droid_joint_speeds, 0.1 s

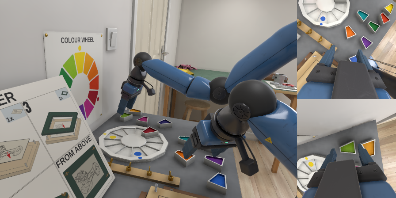R joints 26 34 74 1 -90 -4, 638 -477 856, 28 -11 -95, -37 -93 -1, 70. L joints -32 3 123 25 -97 -35, 397 -88 901, 15 -58 -80, -97 -25 0, 70. Torso joints 624. Base. Camera 545 393 1182, -1 -95 -30, -100 -2 7

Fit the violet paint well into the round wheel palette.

[0.00, 0.01, -0.02, 0.00, 0.01, 0.00, 0.25, -0.16, 0.15, -0.31, 0.24, -0.10, -0.44, 0.26, 0.000, 0.000, 0.000, 0.00]
